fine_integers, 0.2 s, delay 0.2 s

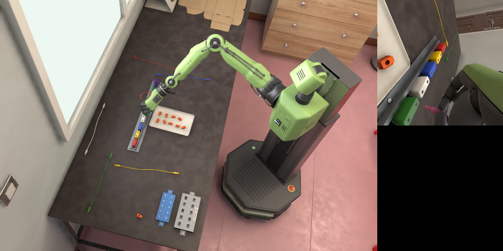R 578 -539 72, 42 -57 -71, 81 59 0, 0, tips 18 38 106, 19 56 108, 7 45 62, -10 43 55. Base. Camera 1145 427 1669, -37 -39 -84, -80 60 7
57822,-53853,7202,10839,21432,-4490,0,1770,3827,10570,1881,5625,10771,670,4512,6233,-992,4284,5544,0,0,0

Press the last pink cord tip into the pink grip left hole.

56323,-54910,8430,11535,18550,-6762,0,1857,4512,10241,1988,5023,10450,672,4464,6265,-989,4269,5569,-3,0,6
